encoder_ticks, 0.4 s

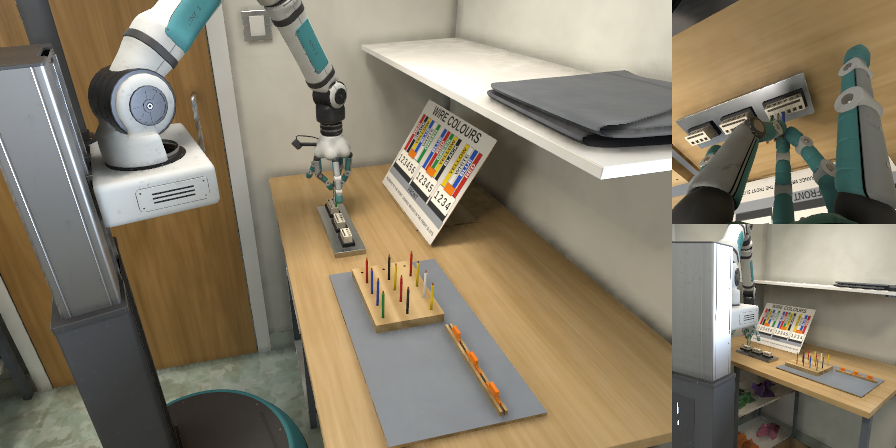R joints -20 41 108 0 31 19, 532 177 102, 0 0 -100, 100 2 0, 1, tips 0 -9 146, 98 -32 141, 5 6 147, -6 7 147, -90 -29 145. Torso joints 774. Base. Camera 23 -912 630, 37 80 -48, 90 -44 -4
1815,2515,3278,2050,2400,2269,1,0,-9,146,98,-32,141,5,6,147,-6,7,147,-90,-29,145,774,0,0,2048

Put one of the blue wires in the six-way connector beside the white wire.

1815,2506,3280,2050,2407,2269,4,0,-10,146,99,-32,141,7,7,146,-7,8,147,-90,-29,145,774,0,0,2048
